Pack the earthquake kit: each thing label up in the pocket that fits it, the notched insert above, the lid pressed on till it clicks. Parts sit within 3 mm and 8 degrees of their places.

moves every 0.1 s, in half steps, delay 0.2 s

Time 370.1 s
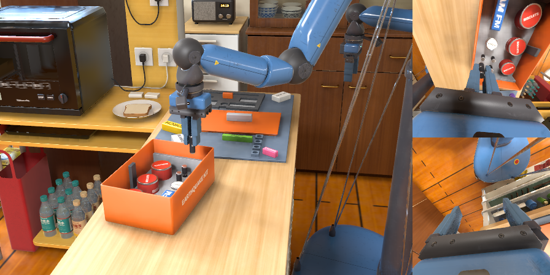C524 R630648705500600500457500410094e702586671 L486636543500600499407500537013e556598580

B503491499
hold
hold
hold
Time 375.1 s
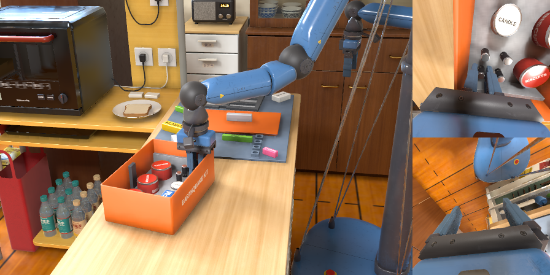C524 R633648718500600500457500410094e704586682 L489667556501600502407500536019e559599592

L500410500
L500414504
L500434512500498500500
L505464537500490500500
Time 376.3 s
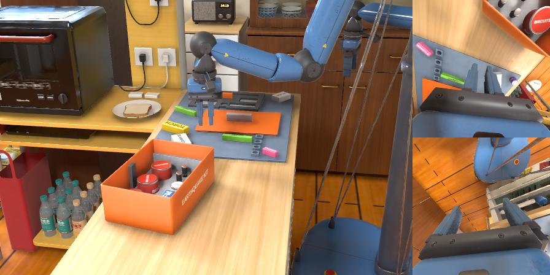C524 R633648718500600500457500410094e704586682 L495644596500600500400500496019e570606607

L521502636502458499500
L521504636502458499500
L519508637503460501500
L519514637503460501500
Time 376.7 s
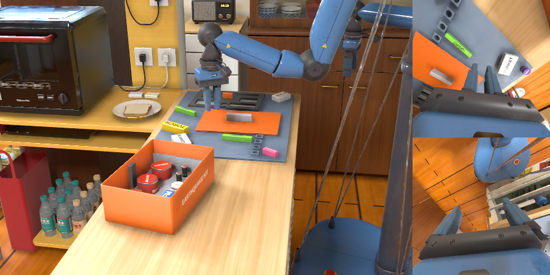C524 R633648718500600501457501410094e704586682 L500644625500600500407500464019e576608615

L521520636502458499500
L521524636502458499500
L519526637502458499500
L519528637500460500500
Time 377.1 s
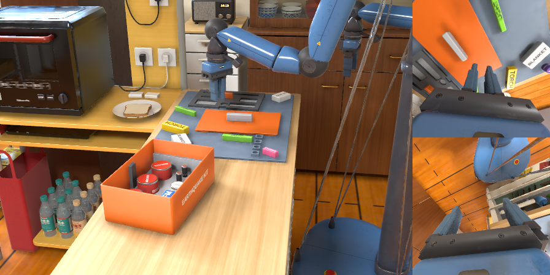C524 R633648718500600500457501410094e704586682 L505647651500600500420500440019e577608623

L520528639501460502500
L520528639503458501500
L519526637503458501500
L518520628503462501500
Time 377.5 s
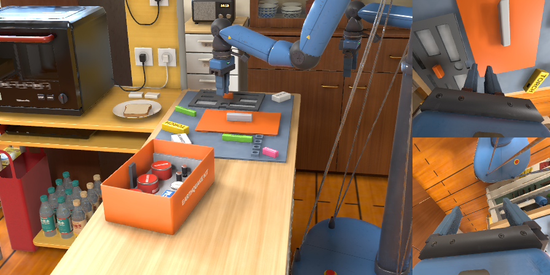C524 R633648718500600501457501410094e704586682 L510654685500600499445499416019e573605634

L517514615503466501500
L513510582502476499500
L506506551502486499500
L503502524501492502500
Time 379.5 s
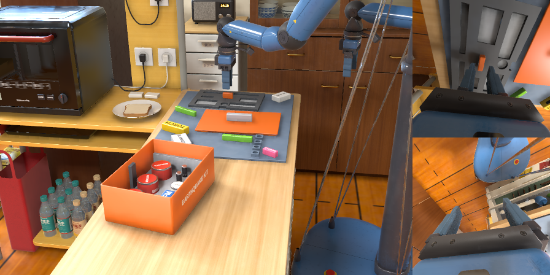C524 R633648718500600500457500410094e704586682 L515659715499600500475500403028e566595654

L502536499
L501540502
L501534502
L500520500
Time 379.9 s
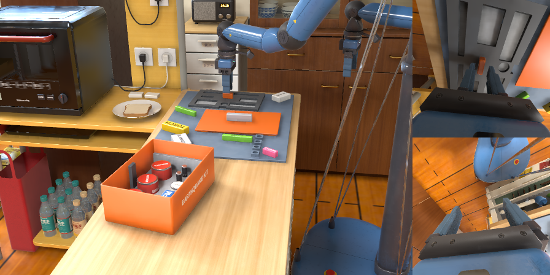C524 R633648718500600500457500410094e704586682 L515662715500600500475500403028e566595654

L502510499
hold
L500500500
hold
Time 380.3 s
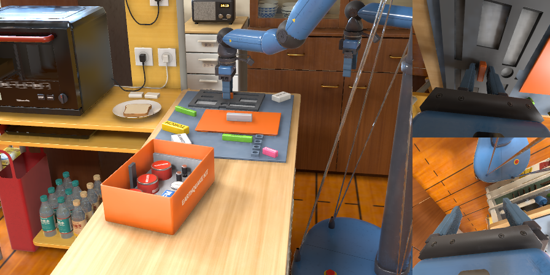C524 R633648718500600500457500410094e704586682 L515669716500600500475500403028e566594655

L500498500499502498478
hold
L500500500500500500500
hold
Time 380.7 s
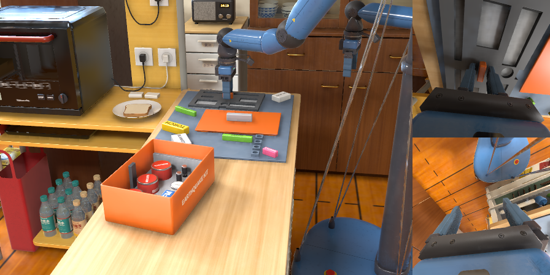C524 R633648718500600500457500410094e704586682 L515669716501600500474500403028e565594655

hold
hold
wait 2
L500478500503500501500
L501450497505500504500
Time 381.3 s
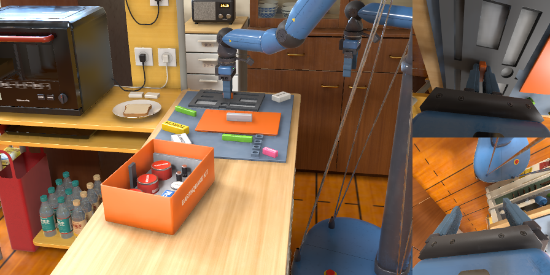C524 R633648718500600500457500410094e704586682 L515669716501600500474500403014e565593655

L496414486506504506500
L493388471507508507500
L488378444509514511500
L480380418509520513500
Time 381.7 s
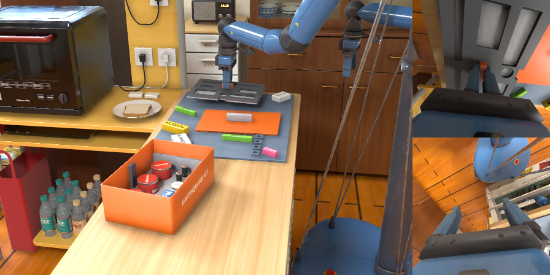C524 R633648718500600500457500410094e704586682 L515655714497600504472503404014e568597651

L474382393506526517500
L469382375506532525500
L468404366503534527500
L467438364498534527500
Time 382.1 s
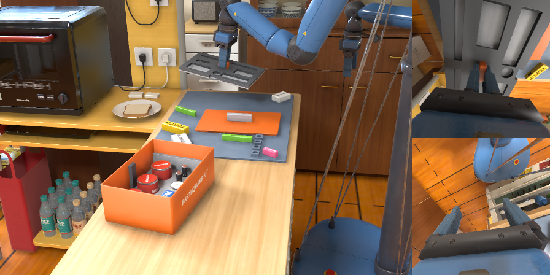C524 R633648718500600500457500410094e704586682 L511632698489599512458506409014e572603640

L466468365492534524500
L466484365484532520500
L464492366479530516500
L464496366477532512500
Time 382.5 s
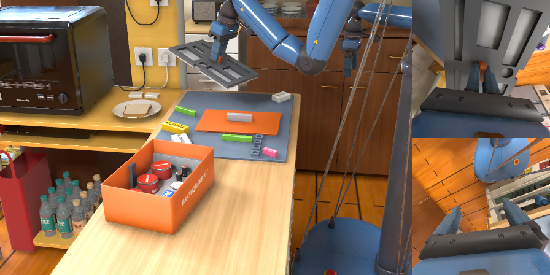C524 R633648718500600500457500410094e704586682 L504617668473595517436496423013e577608627

L463498365475532509500
L464502366473530506500
L462504367475532502500
L461506366476532499500
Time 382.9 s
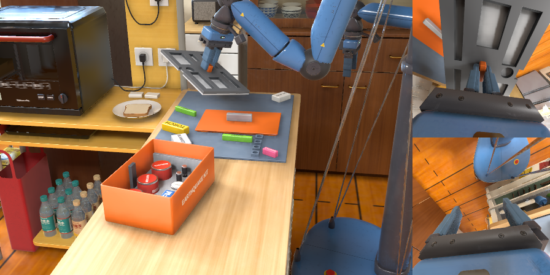C524 R633648718500600500457500410094e704586682 L495616636468594508419477446013e577609619

L461508366475532495500
L463514365476532489500
L460520364482534483500
L460526364487534480500
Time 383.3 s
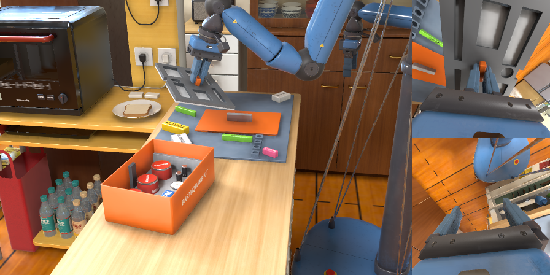C524 R633648718500600500457500410094e704586682 L487618607471596499408472473013e571607612

L459528362490534478500
L461526361493534478500
L461522361497536481500
L462520363499536484500
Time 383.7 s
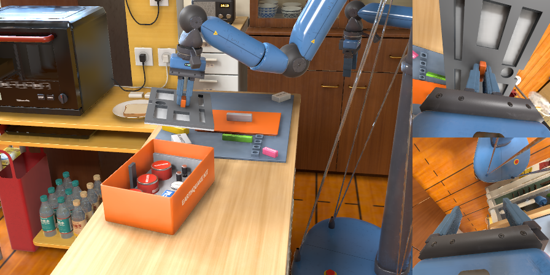C524 R633648718500600500457500410094e704586682 L478624577486599497401486500013e558601602

L464516371500534488500
L468510380500532493500
L475506406501524494500
L484502439501516497500
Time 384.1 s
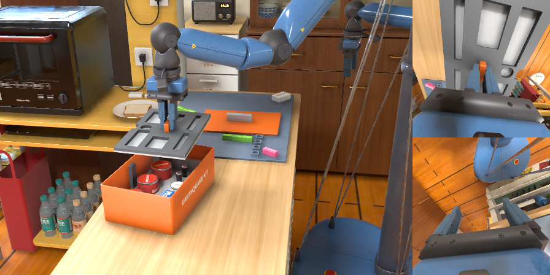C524 R633648718500600500457500410094e704586682 L470629549498600499404498526013e544587586

L492500469
L498498489500504500500
hold
hold
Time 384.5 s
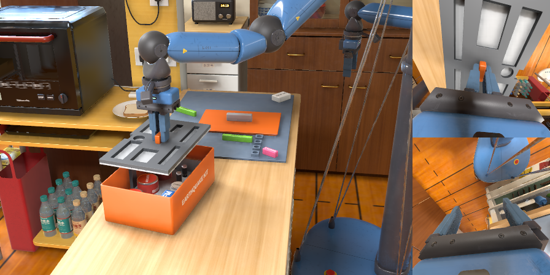C524 R633648718500600500457501410094e704586682 L467630537500600500407500536014e537575577

hold
R500506500e500506500 L499504498e500506500
R500522500e500522500 L500518500e500520500
R500536500e500536500 L500534500e500536500
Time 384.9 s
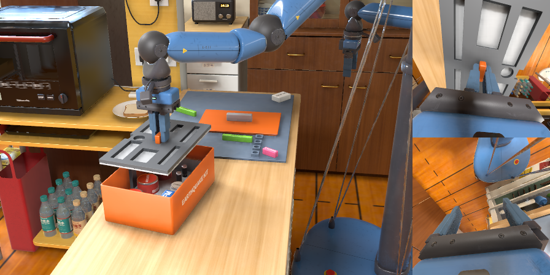C524 R633648718500600500457500410094e704586682 L467630537500600500407500537014e537575577

R500540500e500542500 L500540500e500542500
R500534500e500538500 L500534500e500538500
R501522502e500524500 L500520500e500526500
hold
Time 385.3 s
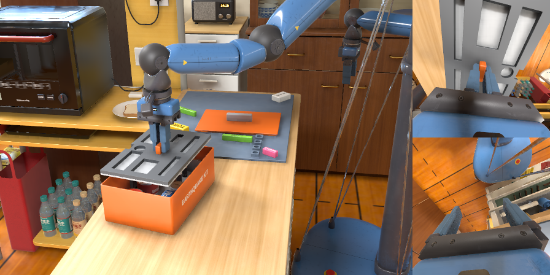C524 R633656718500600500457500410094e704593682 L467638537500600500407500537014e537581577

hold
L501496502
hold
R500500500
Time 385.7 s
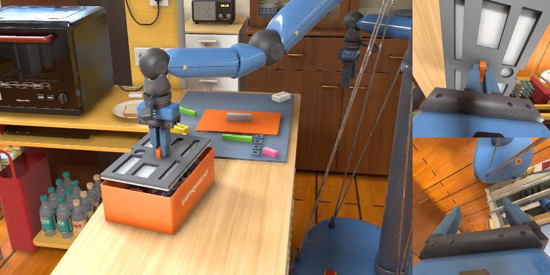C524 R633658718500600501457501410094e704596682 L467640537500600500407500537014e536584577

L501504502
L503514501
L504518502
L503510501497498499500
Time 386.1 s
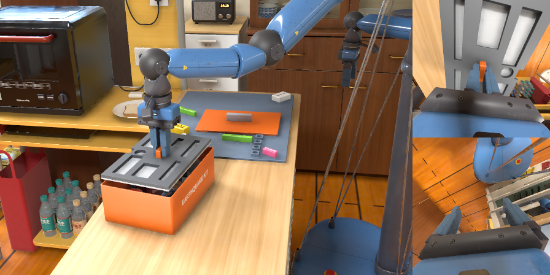C524 R633658718500600500457500410094e704596682 L467640537500600500407500537014e537584577

L501502502
L501498502500500500500
hold
hold
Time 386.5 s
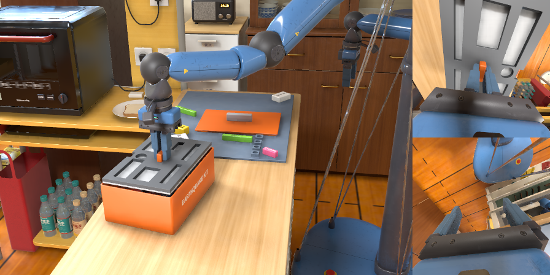C524 R633658718500600500457500410094e704596682 L467643538500600499407501536014e537585577

L500498500
L500500500
L500502500
L500504500
L500506500
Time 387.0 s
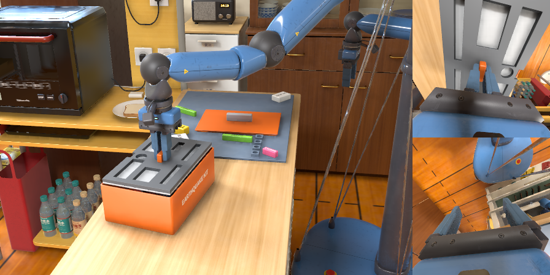C524 R633658718500600500457500410094e704596682 L468644538500600500407500536014e537585577

L500508500
L500510500
L500510500
L500508500
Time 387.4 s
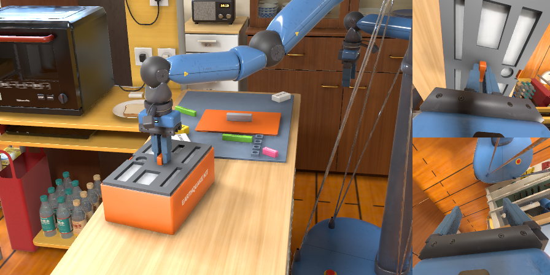C524 R633658718500600500457500410094e704596682 L467646538500600500407500536013e537585577

L501508502
L501508502
L500510500
L500508500
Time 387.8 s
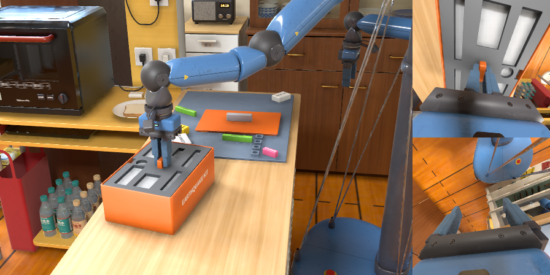C524 R633658718500600500457500410094e704596682 L467648538500600500407500536013e537585577

L500508500
L500510500
L500508500
L503508501
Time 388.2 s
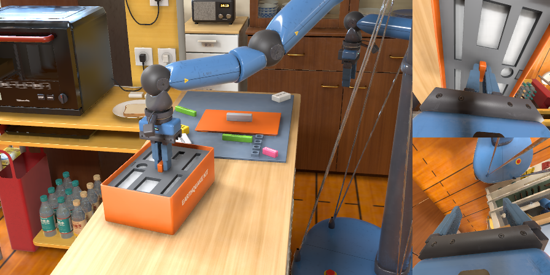C524 R633658718500600500457500410094e704596682 L467650538500600500407500536013e536585577

L503510501
L500510500
L500508500
L500508500
